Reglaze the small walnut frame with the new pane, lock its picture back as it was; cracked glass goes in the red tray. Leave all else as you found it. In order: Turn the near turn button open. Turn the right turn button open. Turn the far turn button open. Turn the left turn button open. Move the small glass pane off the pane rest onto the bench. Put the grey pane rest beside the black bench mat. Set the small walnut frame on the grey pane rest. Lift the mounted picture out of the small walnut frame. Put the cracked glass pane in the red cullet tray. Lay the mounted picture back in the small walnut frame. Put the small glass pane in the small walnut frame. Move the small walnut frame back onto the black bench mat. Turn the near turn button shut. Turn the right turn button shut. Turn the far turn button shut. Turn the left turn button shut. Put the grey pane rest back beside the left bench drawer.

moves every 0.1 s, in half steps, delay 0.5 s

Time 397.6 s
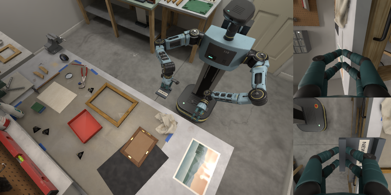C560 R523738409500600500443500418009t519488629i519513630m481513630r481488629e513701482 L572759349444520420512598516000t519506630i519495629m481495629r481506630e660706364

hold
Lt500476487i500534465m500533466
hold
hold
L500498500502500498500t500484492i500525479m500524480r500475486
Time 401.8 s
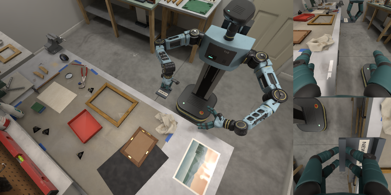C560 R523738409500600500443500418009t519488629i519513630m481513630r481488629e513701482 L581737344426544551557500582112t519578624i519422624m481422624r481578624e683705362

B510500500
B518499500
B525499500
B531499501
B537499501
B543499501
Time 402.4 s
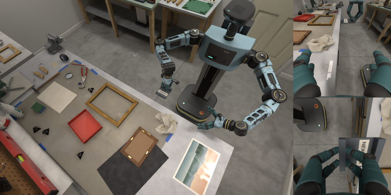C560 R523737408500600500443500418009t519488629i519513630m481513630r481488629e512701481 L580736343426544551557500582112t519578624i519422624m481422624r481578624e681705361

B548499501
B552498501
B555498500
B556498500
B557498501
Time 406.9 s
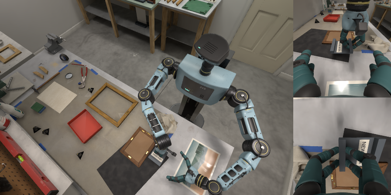C560 R510753293500600501442501418009t519488629i519513630m481513630r481488629e488704366 L527737269426544551557500582112t519578624i519422624m481422624r481578624e628705288

Rt500499500i500501500m500501500r500499500
Rt500497500i500503500m500503500r500497500
Rt500496500i500505500m500505500r500496500
Rt500484500i500515500m500516500r500484500
Rt500485501r500485501
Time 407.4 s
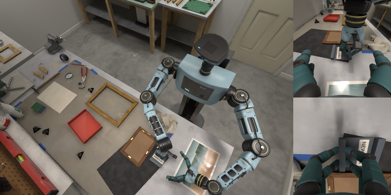C560 R510760292500600500442500418010t519487630i519513630m481513630r481487630e489707366 L527737269426544551557500582112t519578624i519422624m481422624r481578624e628705288

Rt500490501i500510501m500510501r500489501
Rm500504500
hold
hold
hold
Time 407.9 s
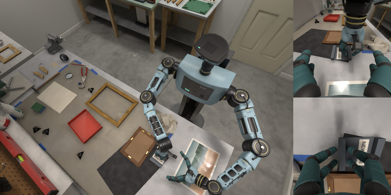C560 R510760292500600500442500418037t519473630i519526630m481527631r481474630e489708366 L527737269426544551557500582112t519578624i519422624m481422624r481578624e628705288

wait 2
R500496502
R500490502
R500478504
R500462504
R496446506498500498500t500494500i500506500m500506500r500494500
R479444515496500494500t500482500i500518500m500518500r500482500
R457452524491500488500t500472500i500529500m500528500r500471500
R426470539487500481500t500469497i500536496m500535496r500465496e423504563
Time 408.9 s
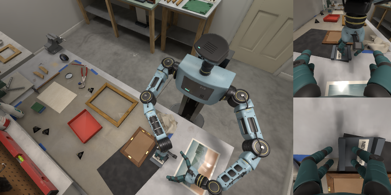C560 R510759292500600500442500418044t519470631i519530631m481530631r481470631e489707366 L527737269426544551557500582112t519578624i519422624m481422624r481578624e628705288

R402486552481502475500t500470492i500532492m500532492r500468492e408516586 L496498506
R385496559479502471500i500521492e407524604 L485504513496500496500
R379502565477502467500m500511495e417530610 L467510525492500490500
R377504565477502467500e431528613 L438520541485502481500
R375504565477502467500 L413528558479502473500
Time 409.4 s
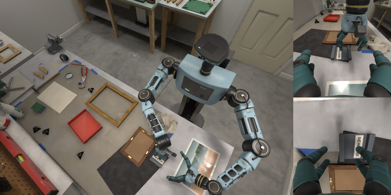C560 R507750294503600497442499418088t519447632i519551632m481551632r481449632e482705370 L527737269426543551557500582112t519578624i519422624m481422624r481578624e628705288

R375504565477502467500 L395538569475504467500
R375504565477502467500 L387540575474504465500
R379504563477502469500 L383540577474504465500e369466518
R387504559477502471500 L387538573474502465500
R408504548481502475500 L409532560477502471500
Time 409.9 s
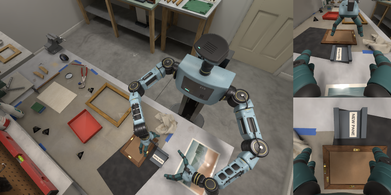C560 R485750304523596482441499419112t519422624i519577624m481577624r481423624e465710392 L521739273429550549557500582112t519578624i519422624m481422624r481578624e623704288

R434502535487502481500 L434522545483500479500
R461500520492500490500 L461514528489500487500
R483500511496500496500 L481506515
hold
hold
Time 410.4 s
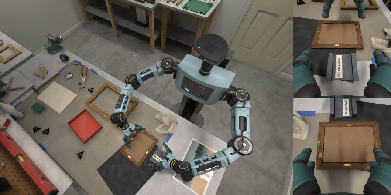C560 R461750316543584468440500420112t519422624i519578624m481577624r481423624e460714407 L499748287445573541560499580112t519578624i519422624m481422624r481578624e599698291

hold
L502500502
hold
hold
R506512498 L500512504
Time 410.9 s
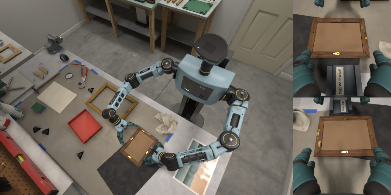C560 R454751319549579463440500420112t519422624i519578624m481578624r481423624e460714409 L492751291451579537560500580112t519578624i519422624m481422624r481578624e592697294

R508526496 L496528508
R512544493 L489546512498500498500
R514552491 L485554513
R519546489 L485546513
R518530491 L487530513
